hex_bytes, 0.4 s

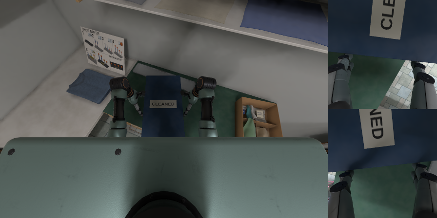R 139 663 329, -29 96 0, 7 2 100, 126, tips 0 -75 146, 12 74 147, -12 74 147. L -149 664 329, 29 96 0, 7 -2 -100, 126, tips 0 75 146, 12 -74 147, -12 -74 146. Base. Head 0 66. Camera 819, 0 91 41, 100 0 0

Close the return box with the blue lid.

80C8048048008008000008008008008008008008008008007F37FA8008008008000008008008008008008008008008007D77DE7CA800800
